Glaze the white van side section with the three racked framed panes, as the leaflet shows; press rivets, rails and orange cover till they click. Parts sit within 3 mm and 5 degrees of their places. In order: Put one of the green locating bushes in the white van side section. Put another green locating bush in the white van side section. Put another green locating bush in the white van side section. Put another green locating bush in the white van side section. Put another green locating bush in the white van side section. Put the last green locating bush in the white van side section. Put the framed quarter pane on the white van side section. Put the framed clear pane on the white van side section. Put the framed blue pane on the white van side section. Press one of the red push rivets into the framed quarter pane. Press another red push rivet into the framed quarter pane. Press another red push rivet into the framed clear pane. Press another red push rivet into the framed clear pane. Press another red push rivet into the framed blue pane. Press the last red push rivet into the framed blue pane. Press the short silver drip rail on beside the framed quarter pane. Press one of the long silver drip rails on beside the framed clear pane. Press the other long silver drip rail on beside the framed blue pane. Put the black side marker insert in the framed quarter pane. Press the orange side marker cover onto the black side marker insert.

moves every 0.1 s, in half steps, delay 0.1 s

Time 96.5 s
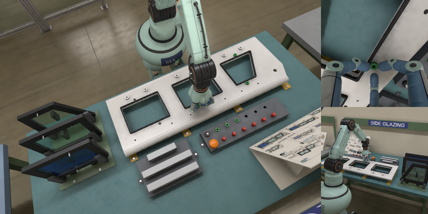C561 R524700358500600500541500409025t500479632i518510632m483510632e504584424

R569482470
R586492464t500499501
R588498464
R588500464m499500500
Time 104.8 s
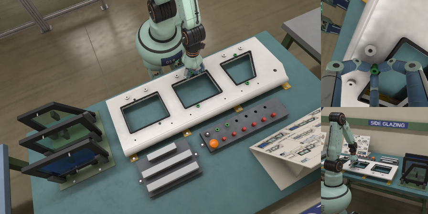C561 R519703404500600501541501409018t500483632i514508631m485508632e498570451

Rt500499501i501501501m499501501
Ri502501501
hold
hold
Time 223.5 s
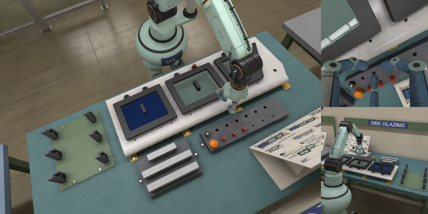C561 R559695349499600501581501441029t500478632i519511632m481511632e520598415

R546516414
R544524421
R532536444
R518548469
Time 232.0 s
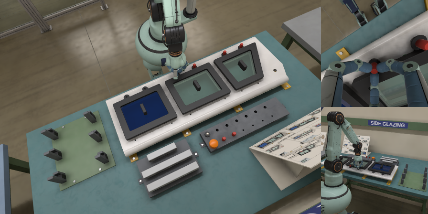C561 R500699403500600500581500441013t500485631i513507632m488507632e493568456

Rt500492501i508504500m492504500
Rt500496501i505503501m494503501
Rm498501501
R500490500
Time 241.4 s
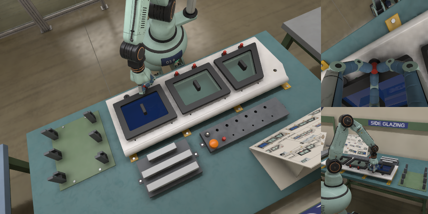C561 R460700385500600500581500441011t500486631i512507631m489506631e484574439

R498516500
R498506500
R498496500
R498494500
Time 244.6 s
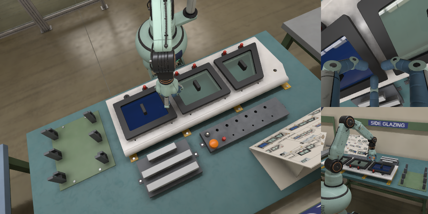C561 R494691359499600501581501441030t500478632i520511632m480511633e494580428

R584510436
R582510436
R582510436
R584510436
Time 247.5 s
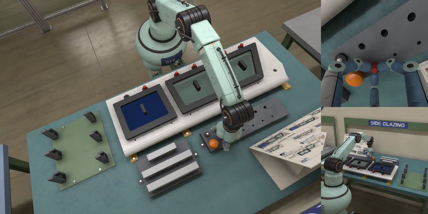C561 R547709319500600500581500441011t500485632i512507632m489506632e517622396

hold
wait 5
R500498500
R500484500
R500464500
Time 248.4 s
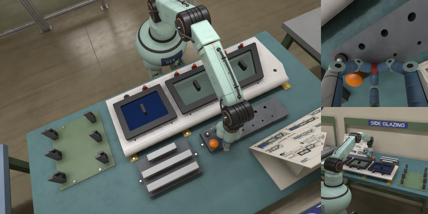C561 R547709319500600500581500441011t500486631i512507632m489506632e517621397

R496444509
R490432521
R473428535
R455428545
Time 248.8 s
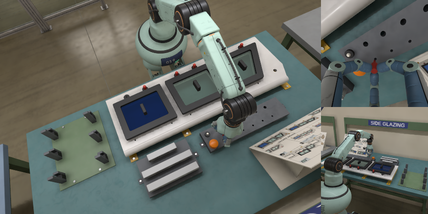C561 R546697322500600500581500441011t500486631i512507632m489506632e514610402

R431450548
R414476544
R403490542
R403494542
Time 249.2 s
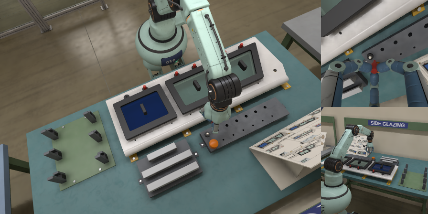C561 R530688332500600500581500441011t500486631i512507632m489506632e505595412

R401494543
R401494541
R401496541
R403496542
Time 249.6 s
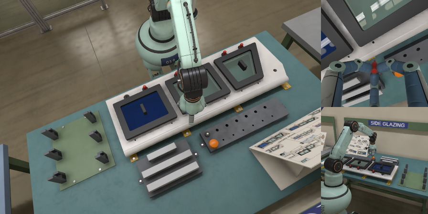C561 R508686341501600500581499441011t500486631i512507632m489506632e497586420

R401494543
R401494543
R401496541
R402496540
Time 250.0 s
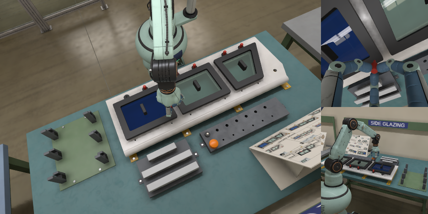C561 R487685350501600500581499441011t500486631i512507632m489506632e490580427

R402494540
R401494543
R401494543
R401496543
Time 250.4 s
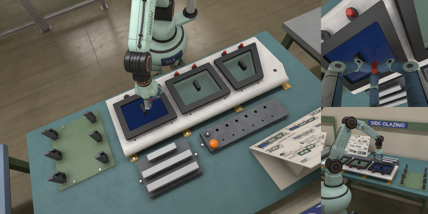C561 R466684359501600500581499441011t500486631i512507632m489506632e484577432

R401498543
R406500539
R419514541
R439532540
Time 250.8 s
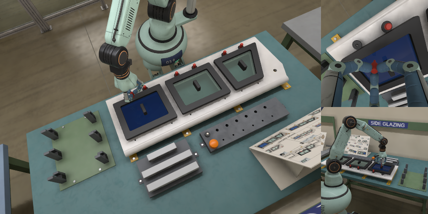C561 R445684368501600500581499441011t500486631i512507632m489506632e478576434

R462542531
R481542523
R493528514
hold
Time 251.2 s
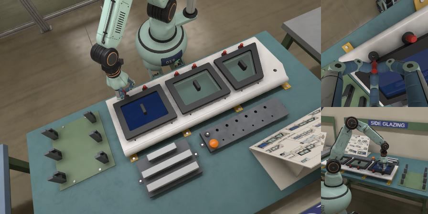C561 R438693375501600501581500441011t500486631i512507632m489506632e475578433

R500500500
hold
Rt500509494i487493490m512493490
R500504500t500512492i483491487m516491487
R500508498i483490486m516491486
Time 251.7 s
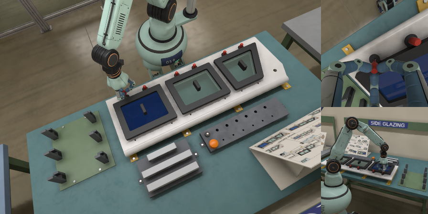C561 R437693375500600500581500441011t500486631i512507632m489506632e475578432

R500512498
R500512498m517490486
R500512500
R500510500
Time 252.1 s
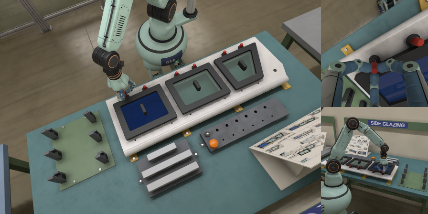C561 R437695374500600500581500441011t500486631i512507632m490506632e474579431

R500510500
hold
hold
R500502500
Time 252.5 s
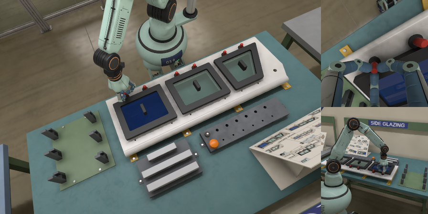C561 R437697374500600500581500441011t500486632i512507632m490506632e474579430

R500512500
R500522500
R500526500
R500524500
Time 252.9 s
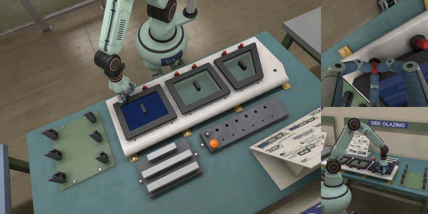C561 R437700374500600500581500441011t500486631i512507632m490506632e473580429

hold
R500518500
R500508500
R500498500
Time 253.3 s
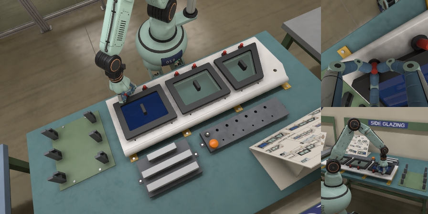C561 R438700374500600500581500441011t500486631i512507631m490506631e473580429

R500496500
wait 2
Rt500506496i490495493m509495493
Rt500500499i499500500m501500500
Rt500498500i502501500m498501500
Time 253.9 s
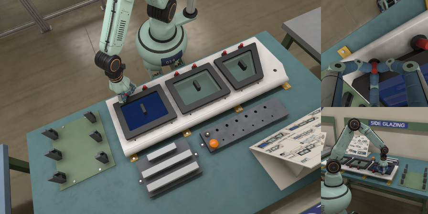C561 R438700374500600500581500441011t500486631i512507632m490506632e474580429

Rt500496500i504502500m496502500
Rt500492501i507504500m492505500
Ri506504500m492505500
Rt500496500m494503500
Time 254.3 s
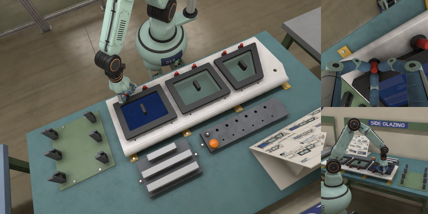C561 R438699374500600500581500441023t500479632i517509632m484509632e474580429

Rt500499500i501501500m498501500
R500492500
R500478500
R500466500
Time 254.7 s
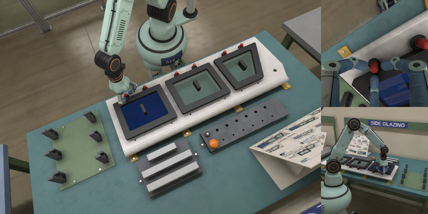C561 R438698374500600500581500441029t500477632i520511632m481511632e474579430

R500458500
R500458500
R500464500
R500476500
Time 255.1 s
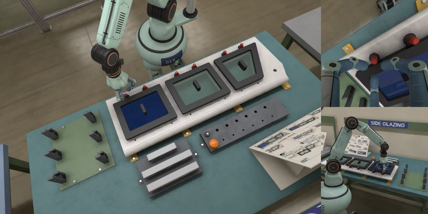C561 R438689374500600500581500441029t500477632i519511632m481511632e476576434

hold
hold
hold
Rt500498503i502501503m498501503
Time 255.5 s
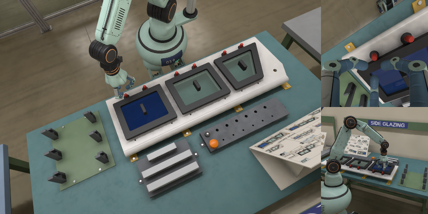C561 R438688374500600500581500441029t500477632i520511632m481511632e477576435

Rt500486511i513508511m487508511
Rt500465516i531518516m468518516
Rt500452511i544525511m456526511
Rt500457503i539522503m461522503
Rt500474498
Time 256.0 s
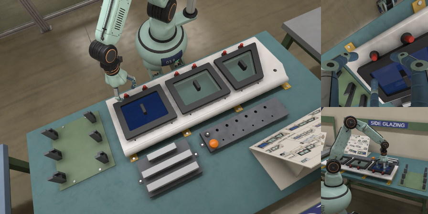C561 R438688374500600500581500441112t500436649i555532649m444532649e476576435

hold
Rm497502499
hold
R511500493500502500500t500512500i490494500m510494500
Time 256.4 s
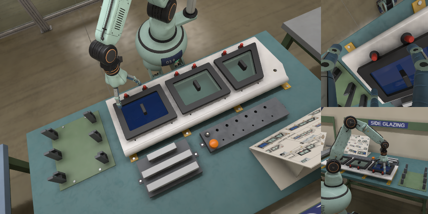C561 R438688374500600500581500441142t500418647i571541647m429541647e476576435

R529500483500504500500t500513500
R549500473500510500500t500511500i490495500m510495500
R569500460500514500500t500507499i491495499m509495499
R582500453500516500500t500505500i491495500m510495500
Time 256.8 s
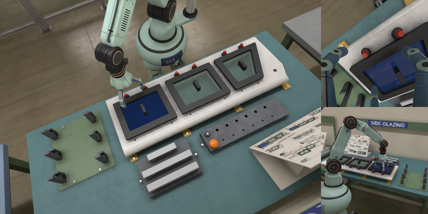C561 R447688369500600501577501436119t500433647i558534647m442534647e480577433

R587502450500518500500t500505500i491495500m510494500
R589502449500518498500t500506500i490494500m510494500
R585502450500518498500t500507500i490494500m510494500
R587502450498518498500t500508500i490494500m510494500
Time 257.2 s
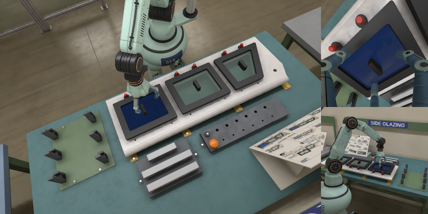C561 R466688358500600501567501426095t500440647i546527647m454526647e485579429

R589500449498518498500t500508500i490494500m510494500
R587500450500516498500t500508500i490494500m510494500
R585502450500516498500t500508500i490495500m509495500
R585502450500518498500t500509500i495498500m505498500
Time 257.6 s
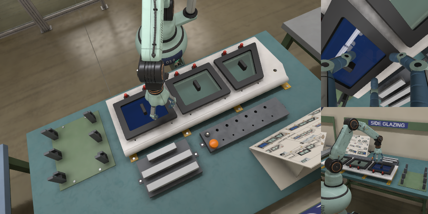C561 R485688347500600501557501418071t500450647i535520647m466520647e490583423

R587500450500518500500t500511500i496498500m503498500
R587500450500518500500i499499500m501499500
R582502453498516498500t500509498i487492496m513492496
R571502460498514498500t500505500i499499500m501500500
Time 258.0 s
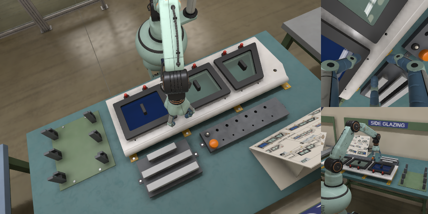C561 R504688336499600501546501411055t500461647i530517646m470517646e497590415

R553502470500510498500t500511497i488493496m512493496
R532500480500506498500t500500501i505503502m494503502
Ri505503501m495503501
R502500500
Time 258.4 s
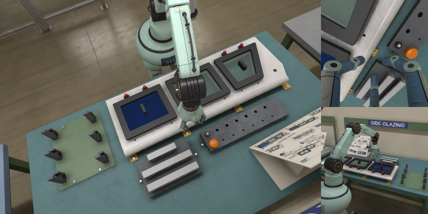C561 R511688332500600501541501409050t500466646i527516646m472516646e499594411

hold
R500500500
B501498500
B502494500
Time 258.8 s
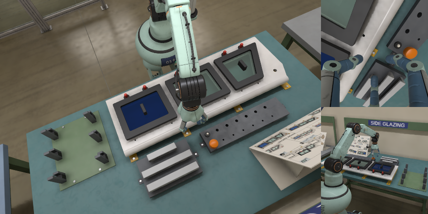C561 R511688332500600500541500409056t500464647i531518646m469518646e499593411

B504488500
B506481500
B508476500
B509471500
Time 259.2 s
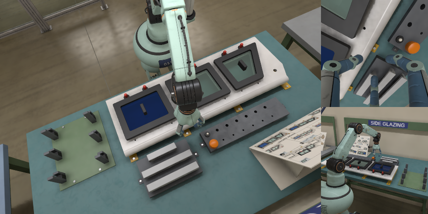C561 R506688326500600500541500409056t500464647i531518646m469518646e494593406

B510468500
B511466500
B511465500
B511466501
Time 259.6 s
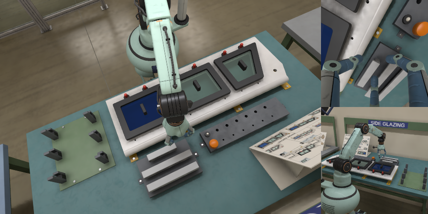C561 R494688316500600500541500409056t500464647i531518646m469518646e482593396

B511467501
B510471500
B508475500
B506480500
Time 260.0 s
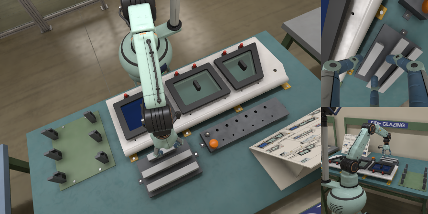C561 R485688306500600501541501409056t500464647i531518646m469518646e473593386

B504486500
B502493500
hold
hold
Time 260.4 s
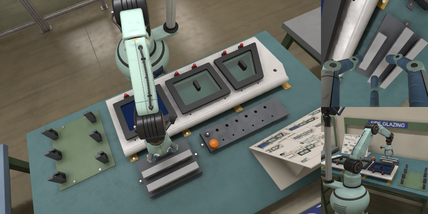C561 R482688304500600501541500409056t500464647i531518646m469518646e470593384

hold
hold
hold
R496516501
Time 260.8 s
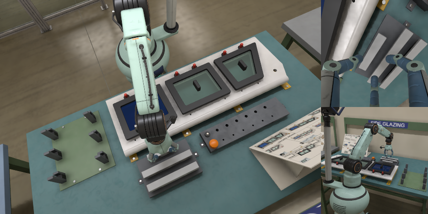C561 R482688304500600501541500409056t500464647i531518646m469518646e470593384

R494532499
R496538499
R498538500
R500540500
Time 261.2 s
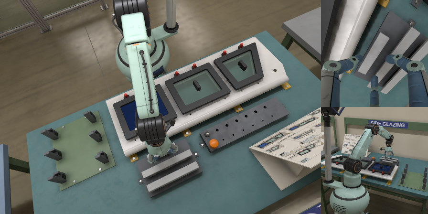C561 R481696304500600501541501409056t500464647i531518646m469518646e470596382

R500538500
R500534500
R500530500
R500518500
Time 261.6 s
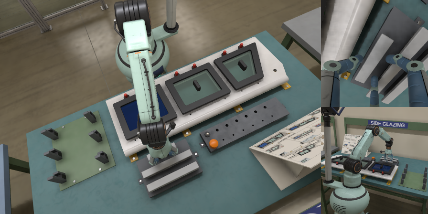C561 R481703304500600501541501409056t500464647i531518646m469518646e470599379

hold
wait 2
R500500500
Rt500513500i490494500m510494500
hold
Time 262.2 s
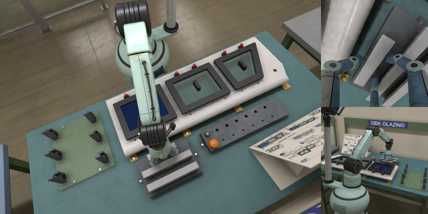C561 R481704304500600501541500409052t500467647i529517647m471517647e470599379

Rt500513500i490494500m510494500
Rt500503499i497498499m503498499
R500500500t500514493i484490492m515490492
Rt500526486i472483481m528483481
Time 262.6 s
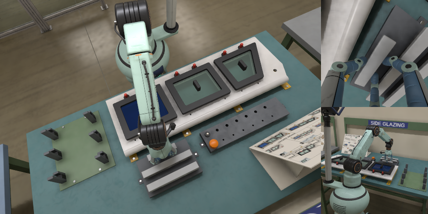C561 R481704304500600501541501409034t500474647i521513646m479513646e470599379

Rt500531481i468479475m532479475
Rt500532481i477480481m523481481
Rt500535480i486480488m514480488
Rt500533482i489479489m512479489
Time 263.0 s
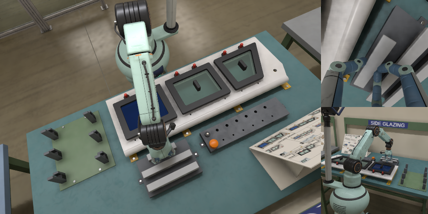C561 R481704304500600501541501409018t500475646i506512640m494512640e470599379

R502490500t500533481i489478488m511478488
R500474500
R502454502t500534481i490477488m510477488
R505436503
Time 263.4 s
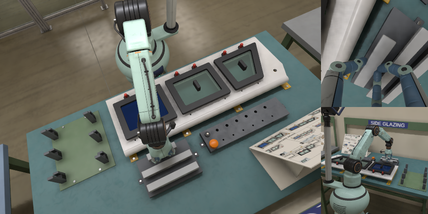C561 R481699304500600500541500409018t500475646i506511641m494511641e470596381

R524440517t500534480i492476488m508476488
R556464541
R578488556i494476489m507476489
R585496561i494475489m506476489
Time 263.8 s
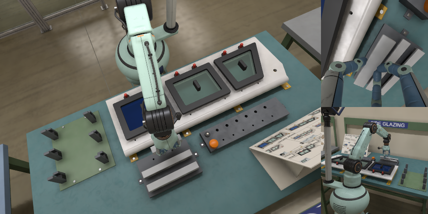C561 R492690312500600500541500409018t500474646i506511641m494511641e473590388

R583498561t500535479i495475489m505475489
R583500561i496475490m504475490
R583500561
R585500561i498475491m503475491
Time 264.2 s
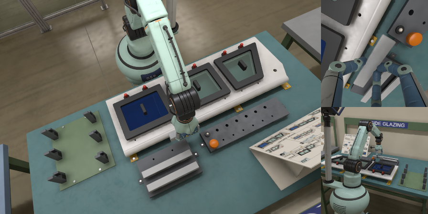C561 R510690325499600500541500409018t500474646i507510641m493510641e479586395

R586500563
R586500563t500536478i498475491m502475491
R585500561t500534481i480483481m520483481
R583500559
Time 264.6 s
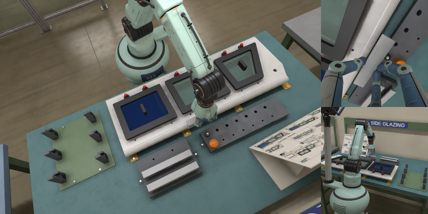C561 R528690338499600500541500409018t500474646i507510641m493510641e485585401

R583500561
R583498561t500533482i482481482m518481482
R583498561
R585500561
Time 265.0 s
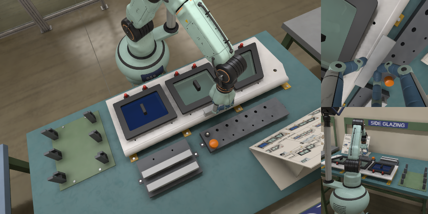C561 R547690352499600500541500409018t500474646i506511640m494511640e492585405

R583502561
R585500561
R585500561
R583500561
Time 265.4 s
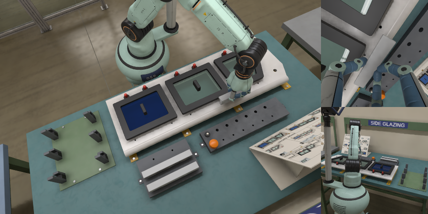C561 R565690365499600500541500409018t500474646i506511640m494511640e501588408

R581502560
R578504556
R566508547
R549510536
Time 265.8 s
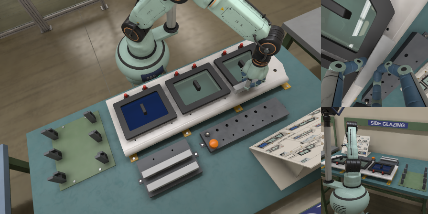C561 R581691377499600500541500409018t500474646i506511640m494511640e510593411

R530510522m517480483
R510504510
R502500502
hold
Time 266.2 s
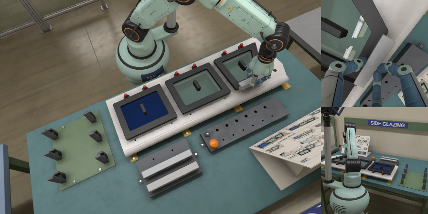C561 R585692380500600500541500409018t500474646i506511640m494511641e513595412

hold
R500502498502500500500i483480483
R498506498504500501500
R497510497
R500510498502500502500
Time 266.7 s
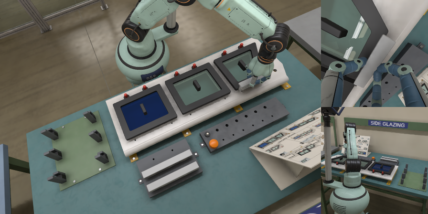C561 R585693380499600502541502409018t500474646i506511641m494511640e513595411

R500510500
R500510500
R498508500
Ri483479483m516479483
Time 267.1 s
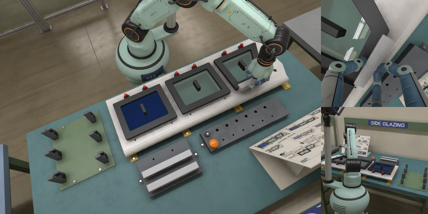C561 R585695379499600503541503409018t500474646i506511641m494511640e514596411

hold
hold
R500502500t500522491i489487491m511487491
Rt500504499i498498499m502498499
Rt500498500i501501500m499501500
